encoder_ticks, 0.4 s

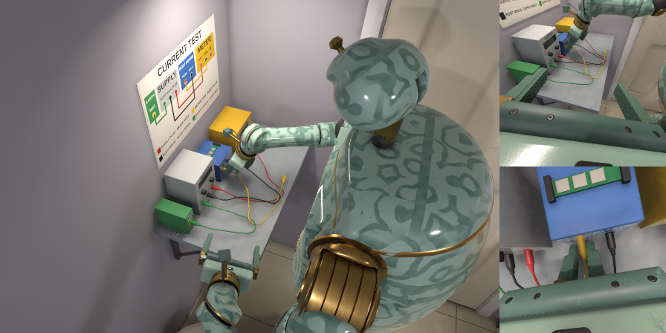R joints 15 37 -29 105 46 -84 59, 474 -283 48, 50 -1 -87, 0 -100 1, 15. L joints 7 57 -45 133 -107 26 -62, 296 69 190, 27 -91 -32, -95 -21 -21, 110. Torso joints 439. Base. Camera 67 514 993, 26 -64 -72, -93 -38 0
2217,2474,1719,3246,2572,1092,2715,15,2130,2701,1537,3563,834,2340,1345,110,439,0,0,2048

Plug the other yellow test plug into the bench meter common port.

2208,2480,1724,3268,2576,1074,2732,23,2129,2701,1537,3563,834,2339,1345,110,439,0,0,2048
